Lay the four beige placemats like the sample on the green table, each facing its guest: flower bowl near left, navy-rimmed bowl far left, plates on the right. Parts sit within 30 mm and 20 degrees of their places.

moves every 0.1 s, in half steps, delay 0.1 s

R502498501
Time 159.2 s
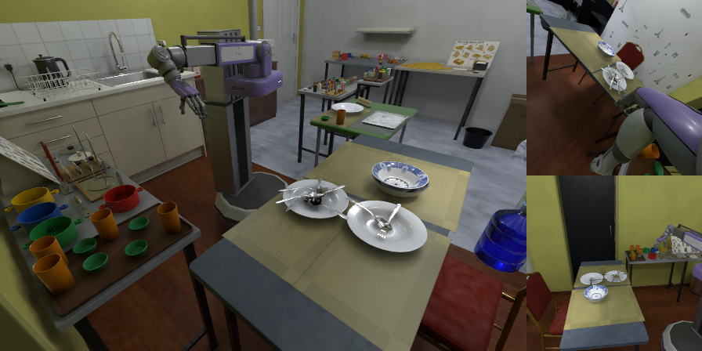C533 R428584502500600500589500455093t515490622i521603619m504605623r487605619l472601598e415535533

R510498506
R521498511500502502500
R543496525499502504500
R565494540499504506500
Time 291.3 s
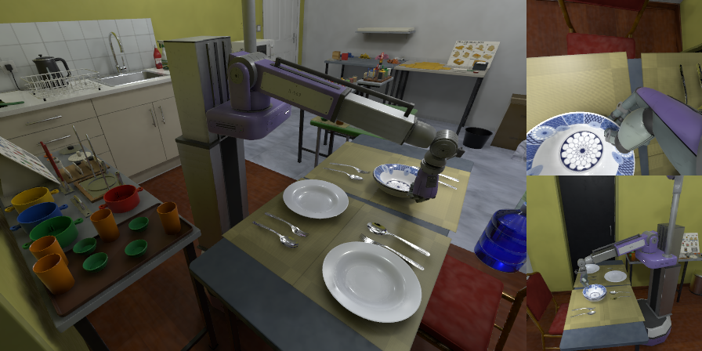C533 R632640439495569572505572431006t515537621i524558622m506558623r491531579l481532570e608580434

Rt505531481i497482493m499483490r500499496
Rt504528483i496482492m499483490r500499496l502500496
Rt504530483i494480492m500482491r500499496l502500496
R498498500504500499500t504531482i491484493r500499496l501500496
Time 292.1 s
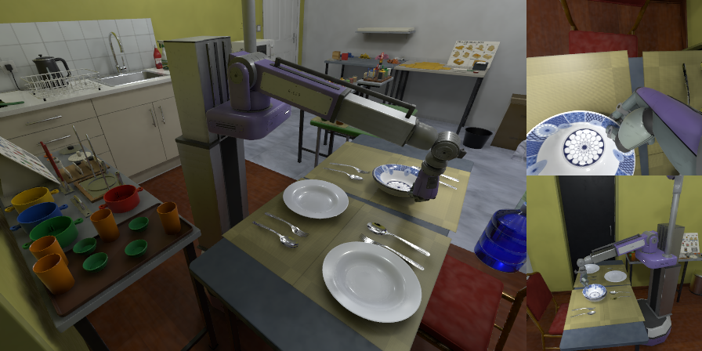C533 R632639439494562578504578438000t516541620i525553621m506554621r491528570l484530560e609581428

R499486496538500503500r500500496l500501498
R497482497538500503500
R499478496535500502500
R499470496531500501500t505534479m498486492r500500497
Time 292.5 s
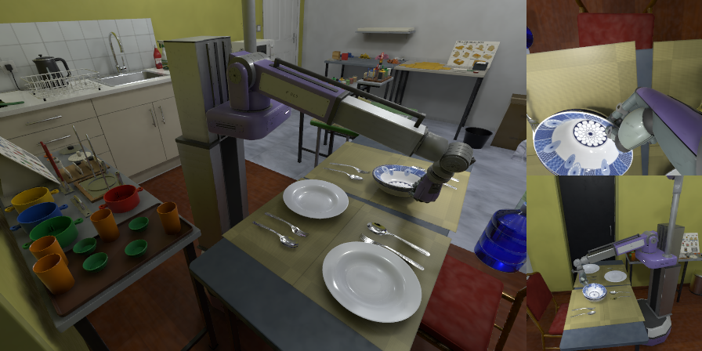C533 R632636439493541591503591459000t516539621i525552620m507552621r492528566l483531557e611584417

R497458497525500502500
R498448499519500502500
R498446500516500500500i495486493m498488493r500501498
R498456500513500501500t506536477
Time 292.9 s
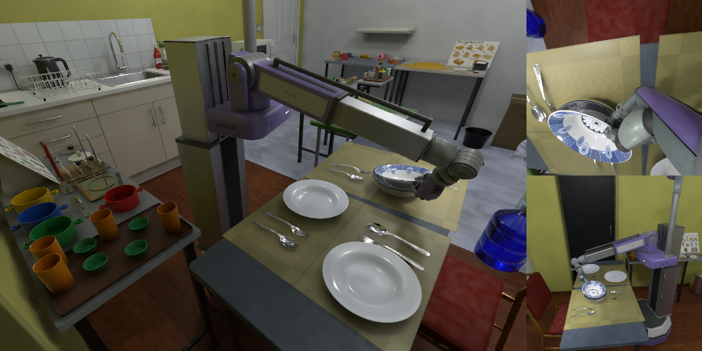C533 R632629439493528596502596472000t516538621i524551620m507552621r492528565l483531556e611582413

R498468499
R498482499
hold
hold
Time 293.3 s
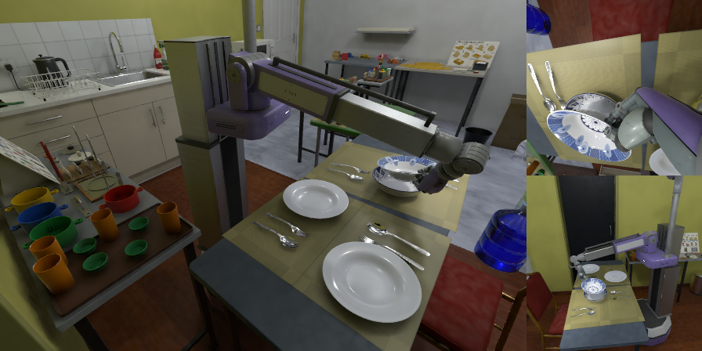C533 R632623439493524597501597476000t516539621i526552620m508553621r492529565l483531556e611578411

R498498500504500499500
hold
hold
R498490509502496500500
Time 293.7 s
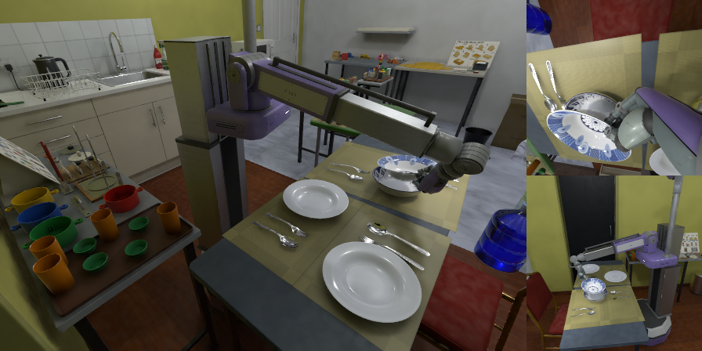C533 R632623439493523597502597477000t516539621i526552620m508553621r492529565l483531556e611579411

R499484523502492500500
R499474548502486500500
R500470570502482500500
R500474588502476500500t505536476m497488494r500500498
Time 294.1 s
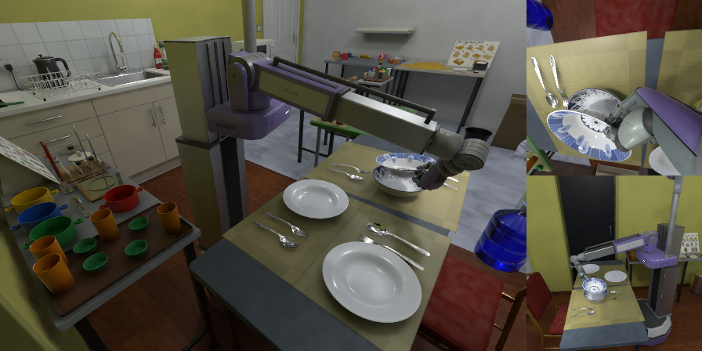C533 R632621443488523597503597477000t516539621i526552620m508553621r492529565l483531556e613577415

R501482598502472501500
R500490605502470501500
R501494607502470500500
R501496609502470500500
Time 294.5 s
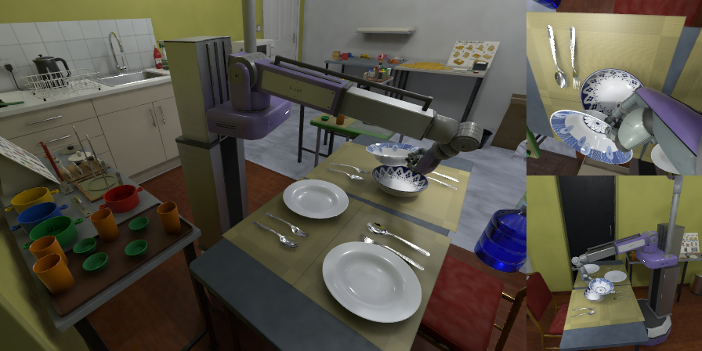C533 R632617464469523592507597478000t515539621i525552620m504552621r492528564l483531556e621573437

R501496609502470500500
R501496607502470500500
R501498607502470500500i494484493m501488494
R500504603502472500500
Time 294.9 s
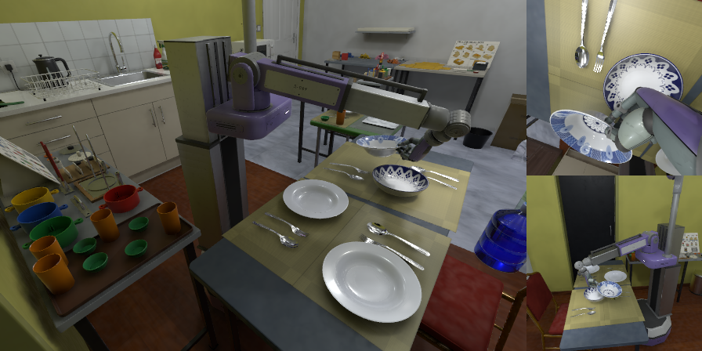C533 R632617486451524584512597479000t515539621i525552620m504553621r492528564l483531556e628573458

R500510603502472500500
R499524601502472501500t506536476m497489495
R500536595502474501500
R501546582504478501500
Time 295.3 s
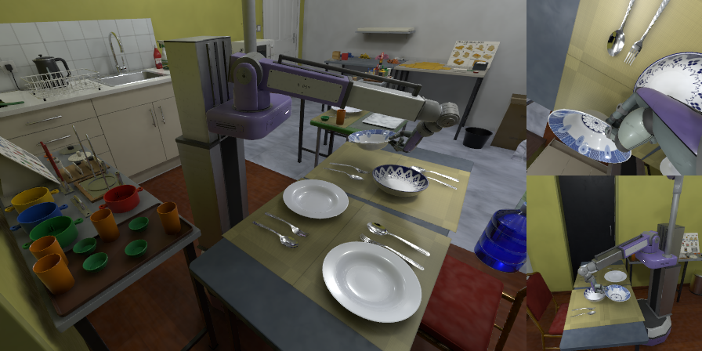C533 R632621506435524572516597482000t516539621i523552620m505553621r492528564l483531556e634578478

R502552567505482503500
R502558545505486505500m501489494
R504558526508492506500
R503550505508498506500
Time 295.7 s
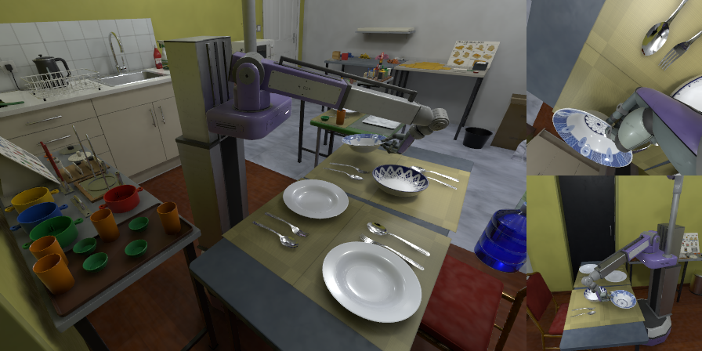C533 R633632518426521564516598486000t515539621i523553621m502552620r492528564l483531556e639589488

R503542497505500505500
R503532495503500503500
R501524498
R500516498
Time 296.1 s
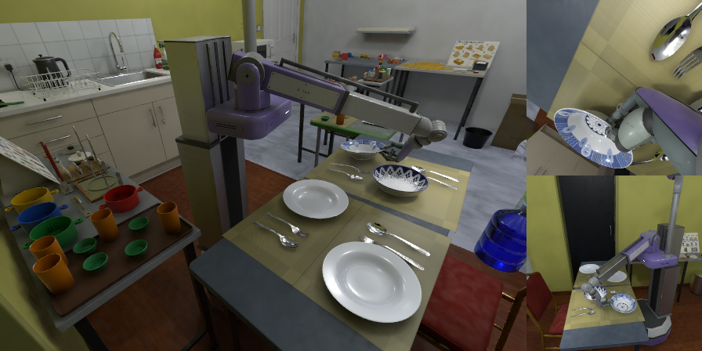C533 R634640518425517564514598489000t515539621i523553621m502551620r492528564l483531556e641596488

R498510499498500500500t504529484i497487495
Rt501511496i499496499m501497499r500500499
R498500499t501500500i501501500m500501500r500500501l501500500
Rt501500500r499500500l500500499
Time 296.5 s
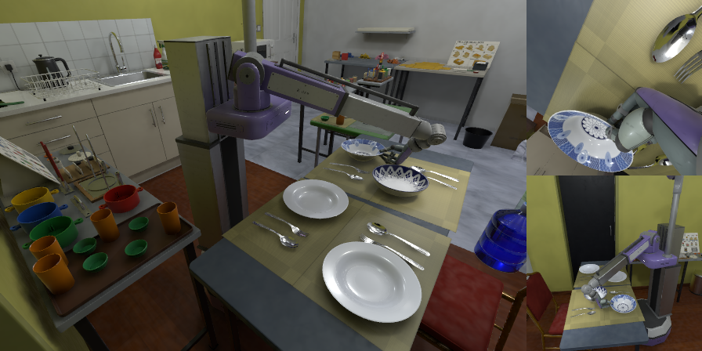C533 R634643518425518564513598488000t514538622i521552620m502552621r492528564l483531556e641598488

Rt501500499i501501500r500500499l499500500
Rt501500499i500501500m500500499r500500499l500500501
Rt501498499i500505501m500504500r500500503l500500503
Rt501495500i500510502m501510501r500500504l500500506
Rm502512502r500502509l500500508
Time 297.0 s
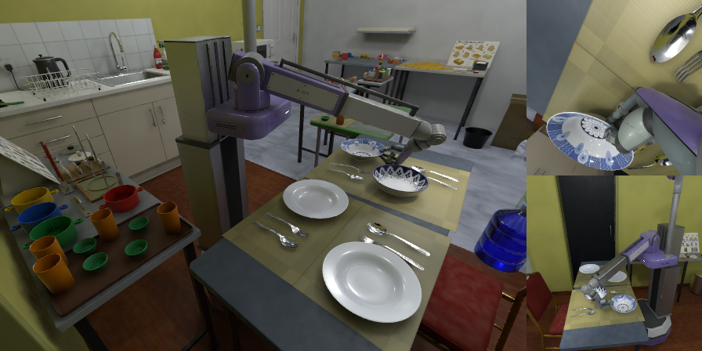C533 R634643518425517564513598488006t515535621i523557622m502556621r492528566l483531557e641598488

Rt500497501i501505501m503509502l500501509
Ri501501500m503502501r500501505l500501505
Rm503498500r499501503l499501504
Rt500501500r499501503l500501502
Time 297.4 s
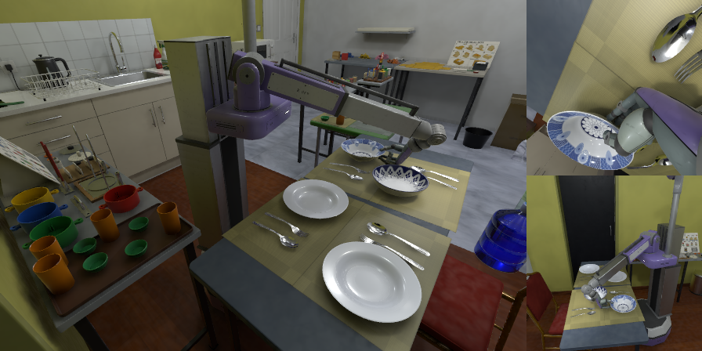C533 R634643518425517564513598488018t515531622i524563623m505566623r492530575l482532566e641598488

Rm501498500l500501502
Rr500501502l500501502
hold
R501496498l500500501
R505496495l500500502
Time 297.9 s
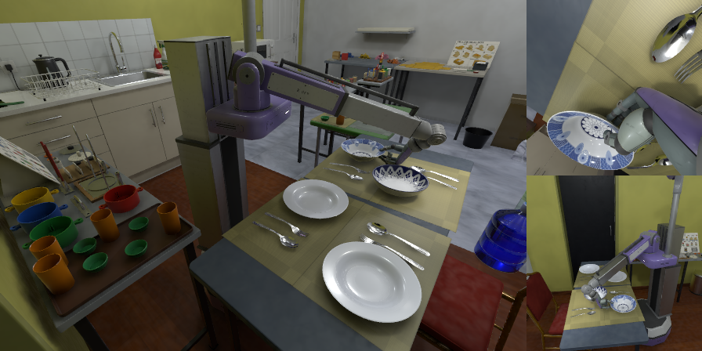C533 R634643518425517564513598488016t515532622i524563623m506563623r491532578l482533569e642598488

R512494489
R518490481
R527478475500500498500
R528464471497500495500
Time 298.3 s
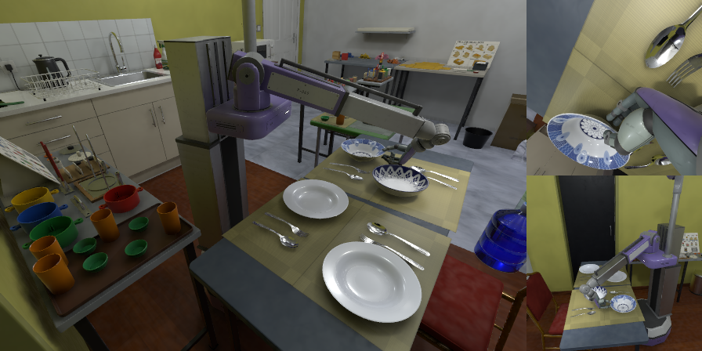C533 R638641514425518564513598488016t515532622i524563623m506563623r491532578l482533570e645597485

R526450463494502491500
R520440454491506488500
R511444436489510486500t500496500i500504500m500504500
R502454413486516485500
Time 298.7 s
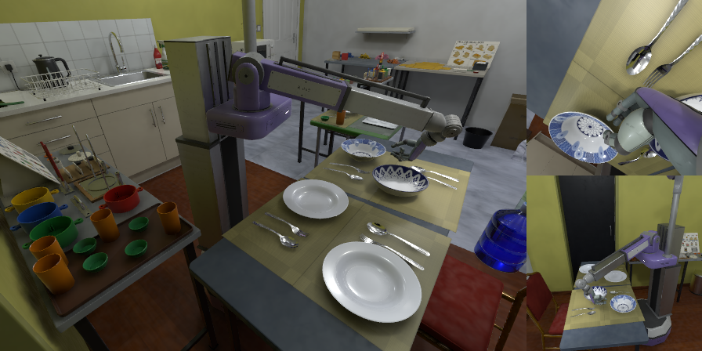C533 R643631505429527565520596482018t515531622i524564623m506564623r491532578l482533570e646585478

R496470396485520487500
R493482383485524487500
R492492379485524487500
R491494375484524485500
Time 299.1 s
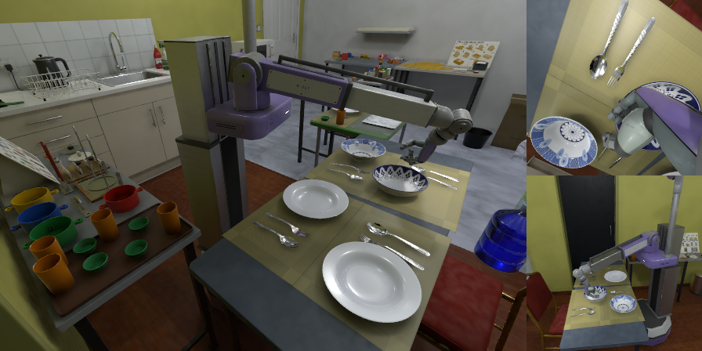C533 R642628487441538571524592470024t515528622i524567623m507567623r491532578l482533570e640578465

R491496377482524486500
R491496377481524488500
R489498377481526490500
R490500379481524490500
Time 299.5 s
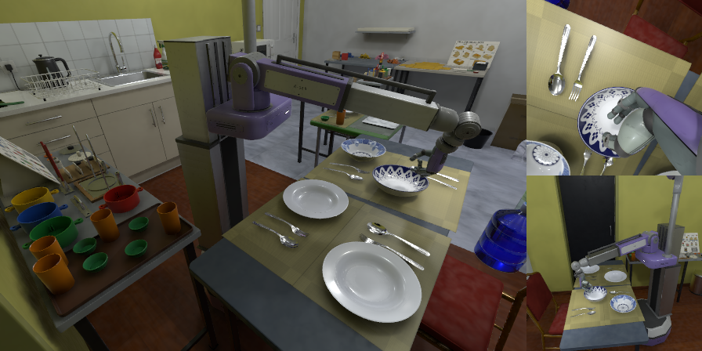C533 R641628460459553575525585454024t515528622i524567623m507567623r491532578l482533570e628573442

R492504387482522492500
R492508399484520492500
R494512421486516495500
R494512450491510496500
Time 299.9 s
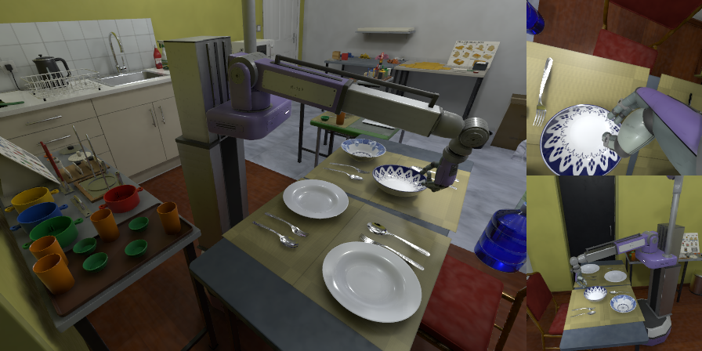C533 R640629441471561574522579443024t515528622i524567623m507567623r491532578l482533570e624572431

R498510474495506497500
R497504488
hold
R498498500498500500500
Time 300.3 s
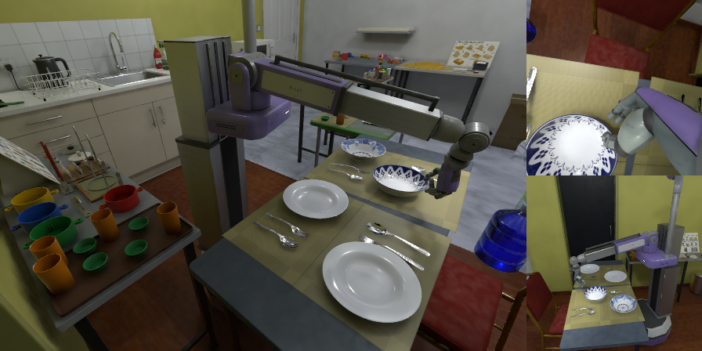C533 R640631436475564573521577440024t515528622i524567623m507567623r491532578l482533570e621573427

hold
hold
hold
R498506500
R499514504
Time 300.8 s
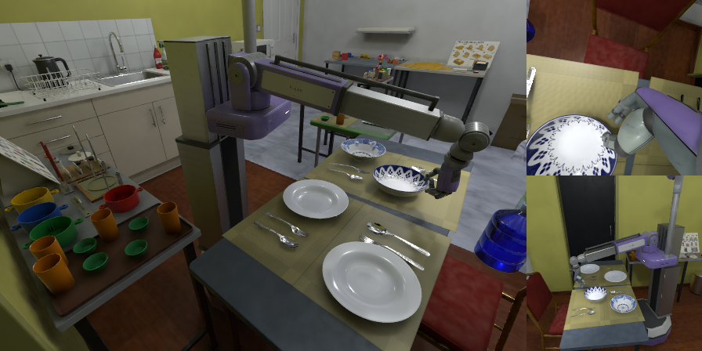C533 R640631436475564572521576439024t515528622i524567623m507567623r491532578l482533570e621573427

R500528508
R499538515
R496542517
R493536520
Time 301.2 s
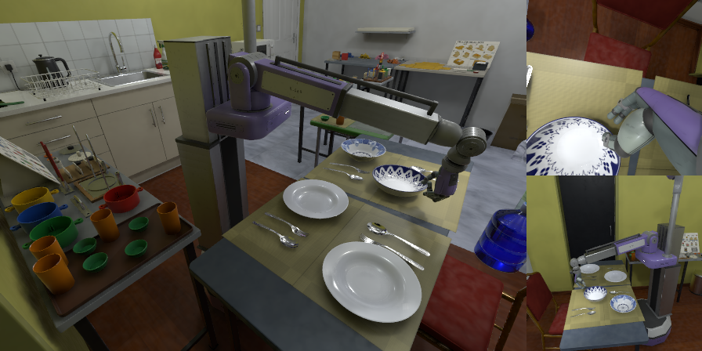C533 R640638438475564572521577439024t515528622i524567623m507567623r491532578l482533570e622579429

R489532521
R489526523
R491522521
R492520518
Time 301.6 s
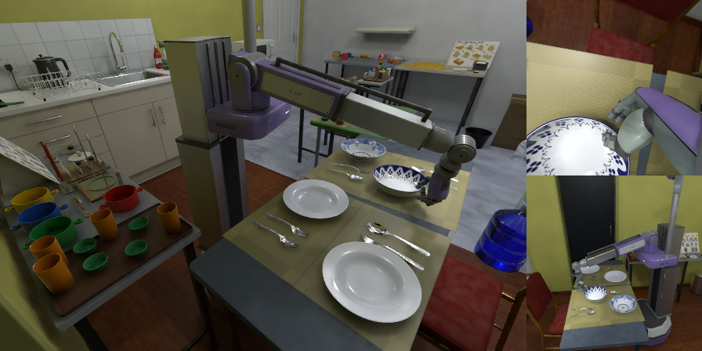C533 R639644442475564572521577439024t515528622i524567623m507567623r491532578l482533570e620584433

R493516514
R494510510
hold
hold
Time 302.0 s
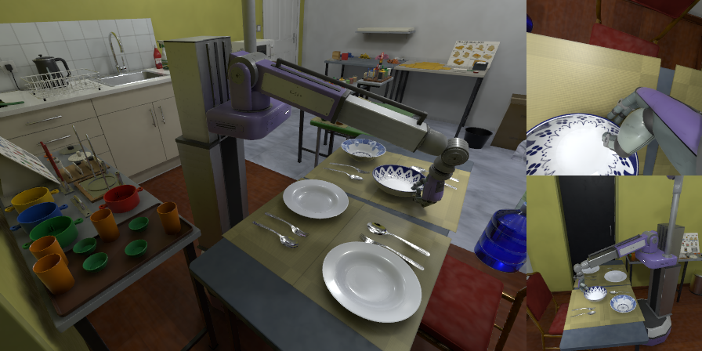C533 R638647445475564572521577439024t515528622i524567623m507567623r491532578l482533570e619587435

R498498500t500503500m500499500
Rt500506500i500497500m500495500
hold
Rt500505500i500497500m500495500
Rt500504500i500497500m500495500
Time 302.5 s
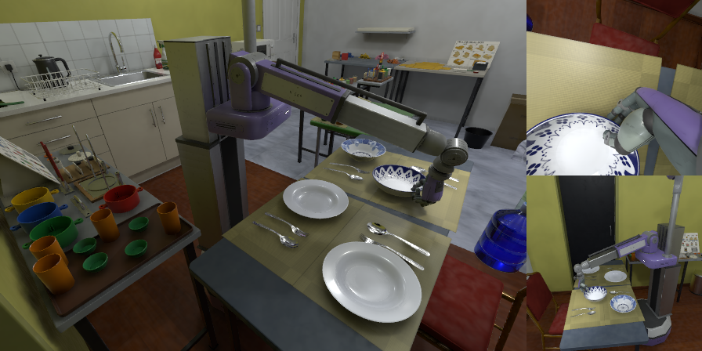C533 R638647445475564572521576439015t515533622i524564623m506563623r491532578l482533570e619587435

Rt500504500i500497500m500495500
Rt500504500i500496500m500499500
Rt500504500i500496499m500501500
Rt499504500i500495499
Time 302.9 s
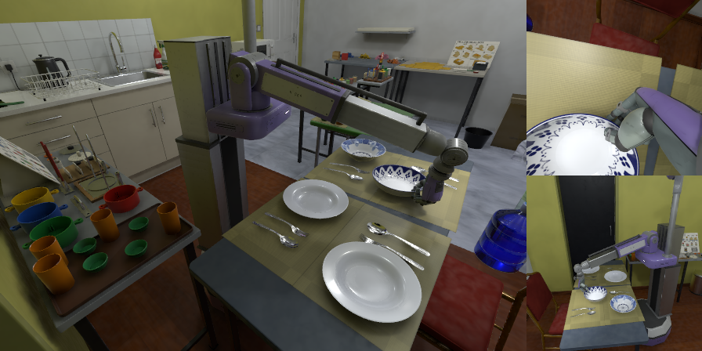C533 R638647445475564572521576439007t516538622i524561622m507560623r491532578l482533570e619587435

Rt499504500
Rt500504500i500504501
Rt501504498i499502501m500496499r500499499l501500500
Rt502511494i498496499m499492497r500499496l501499497
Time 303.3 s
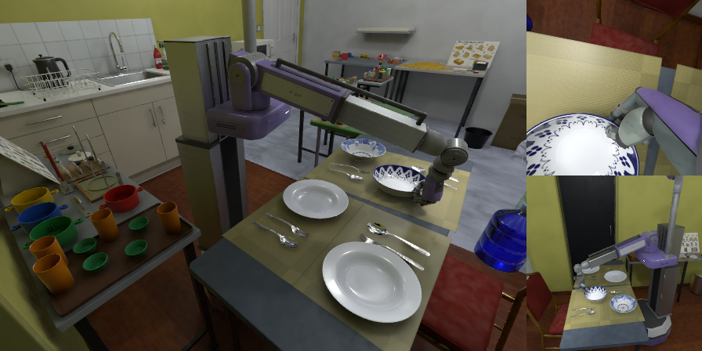C533 R638647445475564572521576439003t515542622i524561623m507560623r491531578l482533570e619587435

Rt502517491i498491498m499488495l502499496
Rt502517491r500499496
R498492499502500501500t502518492i499492498m499488495r500499496l502500496
R498484499504500501500r500499496l501499496
R500468498506500501500r500499496l501499496
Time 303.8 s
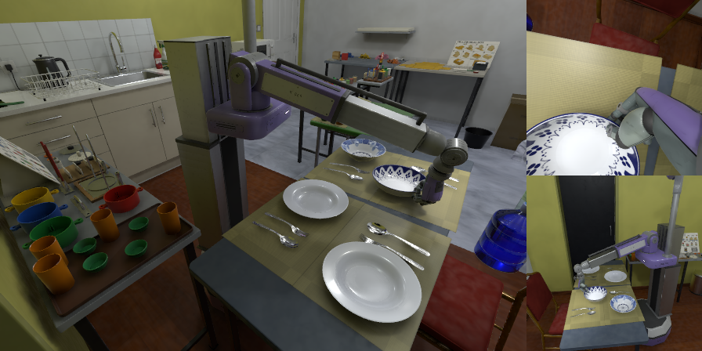C533 R638647445474564573521577440000t515543621i523558622m506559623r492530574l483532565e619586435

R500452498506500501500t502518491i499493498r500499496l501499496
R498438499507500502500r500499496l501500496
R496432499r500499496
R498442499r500499496l500500498
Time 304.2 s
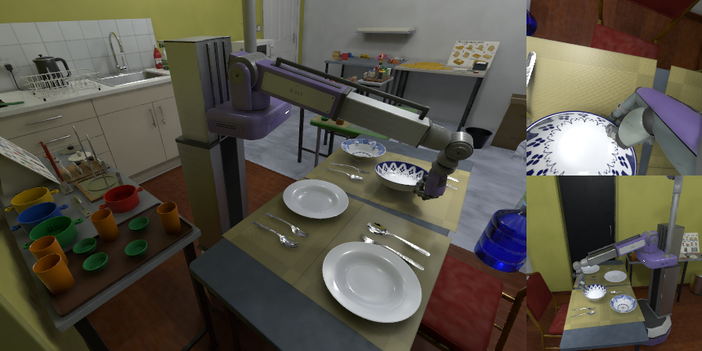C533 R638638445474562574520579442001t515543621i523559622m506559623r492529569l484531559e620578433

R500460498r500500496l500500498
R500480500504500501500
hold
R498496499t501517492r500500497
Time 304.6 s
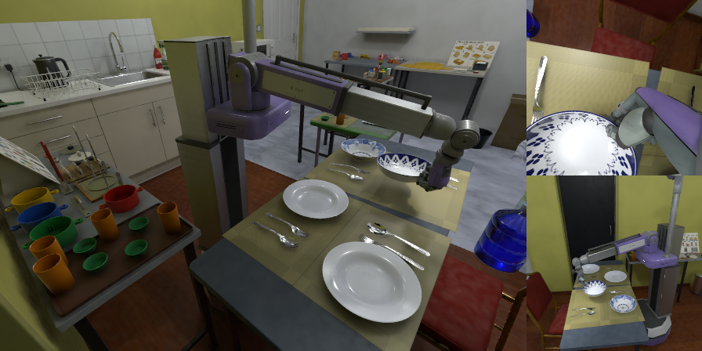C533 R638631445474561575520579442001t515543621i523559622m506559623r492529566l483531557e620574433

R498496499
hold
R499496496502502500500
R503498487502506501500
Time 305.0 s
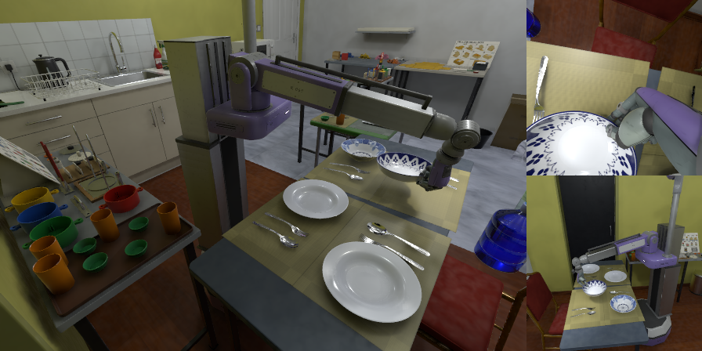C533 R638631445474561575520579443001t515543621i523559622m506559623r492528565l483531556e620574433

R510498471502512501500
R518498455502520501500
R521500442502524500500
R524506437502528500500
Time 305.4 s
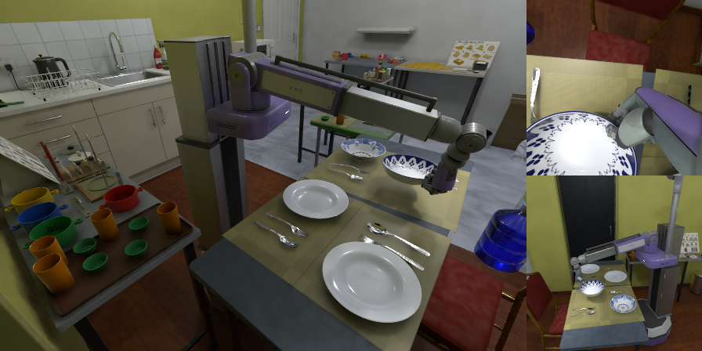C533 R642632437483560578513580441001t515543621i523559622m506559623r492528565l483531556e621574426

R521520442502524500500
R515534459502518500500
R509544475502512500500
R504548489500506500500
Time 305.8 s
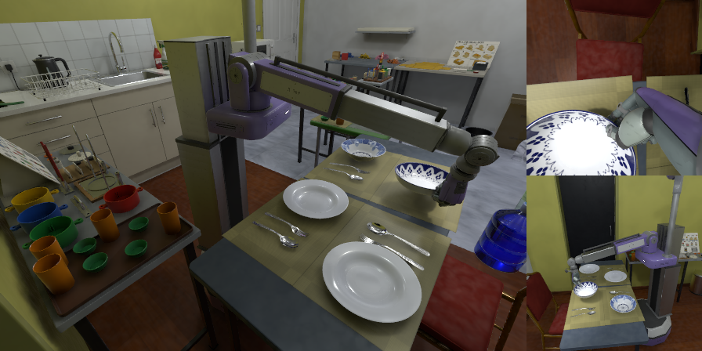C533 R645637429493560579505580440001t515543621i523559622m506559623r492528565l483531556e622578418

R499544496498502500500
R498536500498500499500
R498522500498500499500t500516492i499491497
R498512500
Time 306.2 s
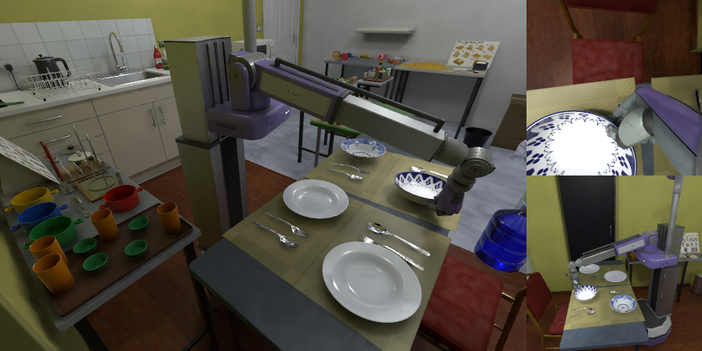C533 R646646428494562578504578438001t515543621i523559622m506559623r492528565l483531556e623587418

R498506500498500500500t500508497i499496499m500494498r500500499
Rt501500500i500501500m500501500r500500499
Rt501499500r499500500
Rr499500500
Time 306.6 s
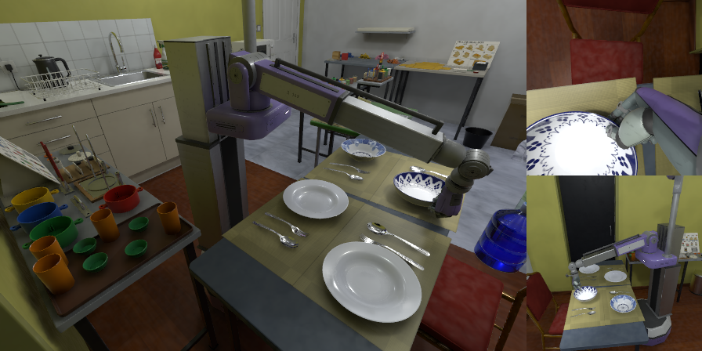C533 R646647428494563577504578437004t515542621i523560622m506560623r492528565l483531556e623587419

Rt500499500i500501501m500501500r500500499
Rt500499500r500500499
Rt500495500i499505501m500505500r501500500l500500501
Rt500491500i500506500m500506499r500501506l499500505
Rt500491500m500504499l500499507
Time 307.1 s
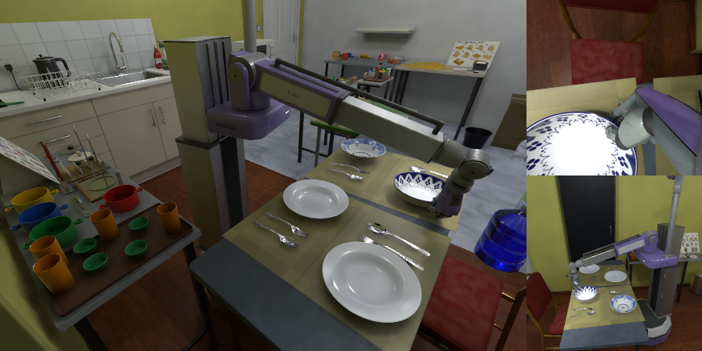C533 R646647428494563578504578437008t515540621i523563623m506562623r492528565l483531556e623587419

Ri501501500m500501500l499501507
Rm500499500r499501504l500501504
Ri500498499l500502508
Ri500499500r500501503l500501506
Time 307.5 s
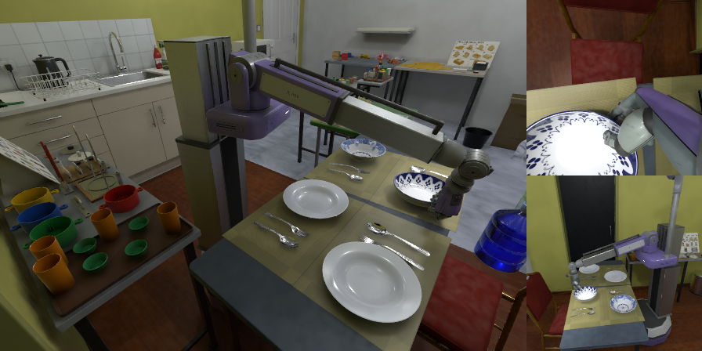C533 R646647428494563578504578437020t515531621i524566623m506566623r492529572l482531564e623587419

Rt500499501r500501503l500501505
Rr500501503
hold
hold
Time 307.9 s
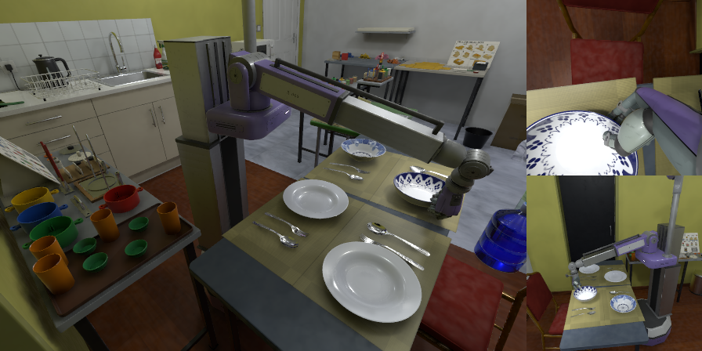C533 R646647428494563578504578437021t515530622i524565623m506566623r492531578l482532570e623587419

R497492497
R498486490
R499474480
R499464471
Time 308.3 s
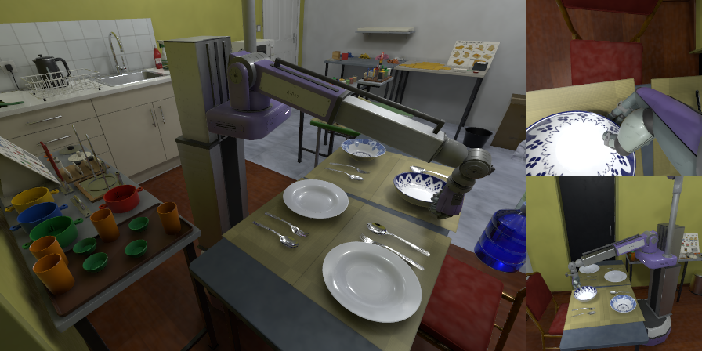C533 R646645426494563578504578437021t515530622i524565623m506566623r492531578l482532570e623586417

R496450468
R488442468t500499500i500501500
R464444470498502499500t500496500i500504500m500504500
R437450470494506499500t500492500i500508500m500507500
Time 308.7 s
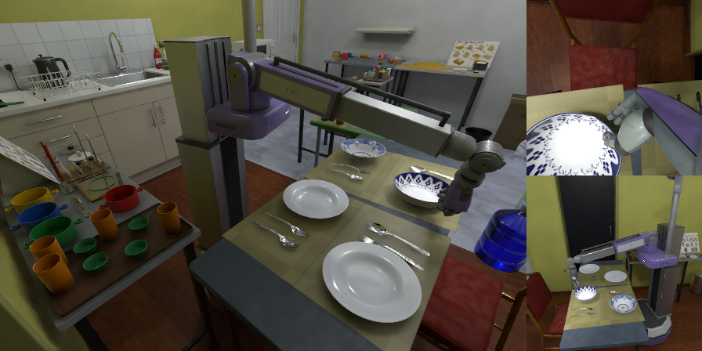C533 R644635420495563577504577437023t515529622i524566623m506566623r492531578l482532570e620577412

R401464474492508500500t500490499i500510499m500510500
R375476476490510500500t500489499i500512499m500511500
R359486478487510499500t500489500i500511499m500511500
R355490477487510499500t500488500i500511500m500511500
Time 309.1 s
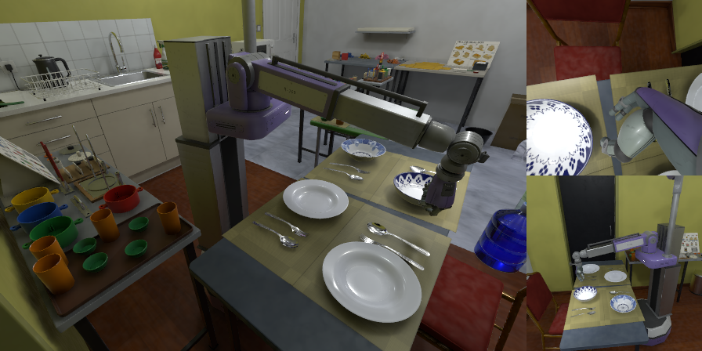C533 R625630415499568574501574432045t515518622i524578623m506578623r492531578l482532570e605572412

R350492476488510501500t500488500i500510500m500511500
R353492478488510501500t500488500i500510499m500511500
R353492478488510503500i500507499
R351492478488510503500
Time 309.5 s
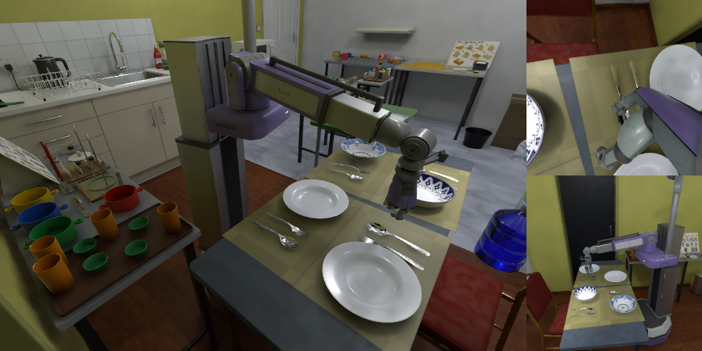C533 R593629410505574567495567426075t515502622i524592622m506593623r492531578l482532570e571568415

R352492476486510503500
R353492471486510503500
R361492459486510503500
R368492447488510503500
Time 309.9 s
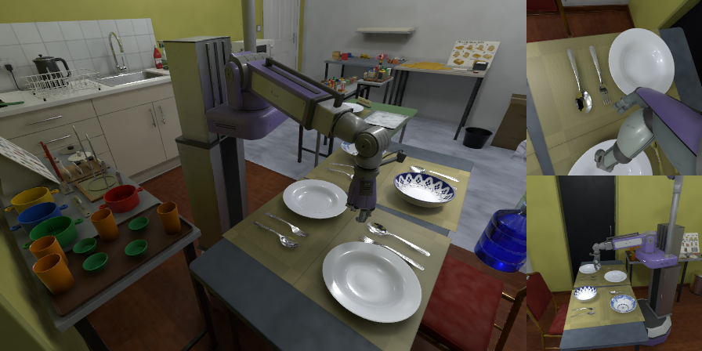C533 R565627405509580560489560421078t515501622i524594622m506594623r492531578l482532570e545566417

R373492432488510503500
R377492423486510503500
R378494420487510505500
R375494423487510505500
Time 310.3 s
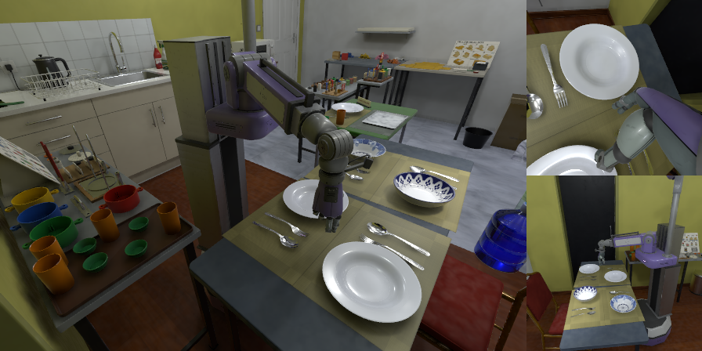C533 R543626393512584553483555418078t515501622i524594622m506594623r492531578l482532570e530564413

R370494428489510505500
R365494435489510505500
R365494444489508505500
R363494450489508505500
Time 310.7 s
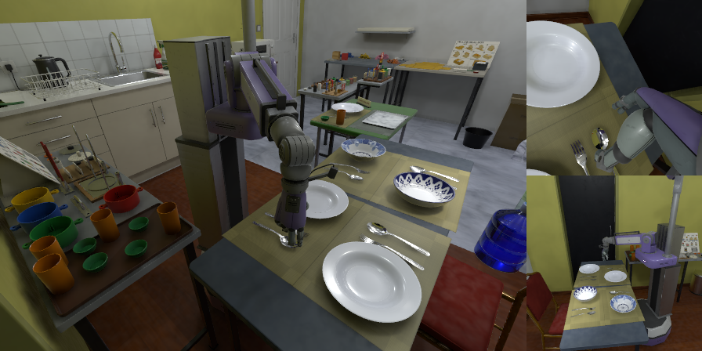C533 R518625379513588546476548416078t515501622i524594622m506594623r492531578l482532570e511563405

R358494458489508505500
R356494466489510505500
R354494475489510505500
R354494481489510505500
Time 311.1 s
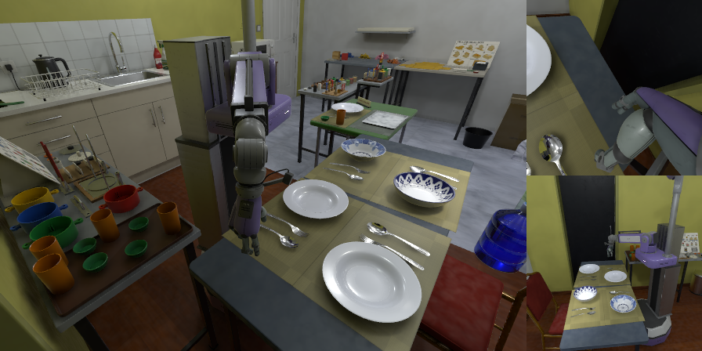C533 R486624372515591538469541414078t515501622i524594622m506594623r492531578l482532570e485563402

R352494490489508507500
R353494496489508507500
R353494504489510507500
R354494510489510507500
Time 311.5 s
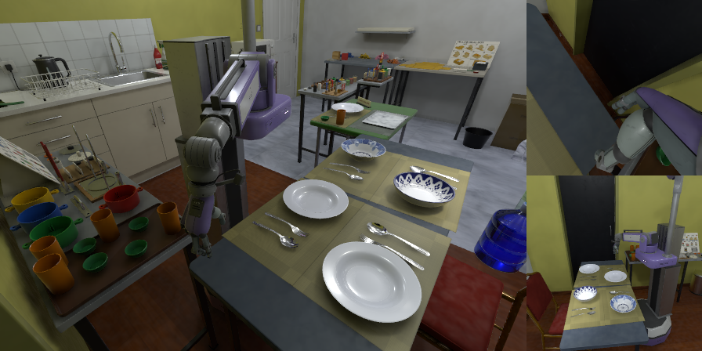C533 R458623371514594531463534414078t515501622i524594622m506594623r492531578l482532570e463562405

R352492519489510507500
R354492527487510507500
R356492532487512507500
R358492536488512509500
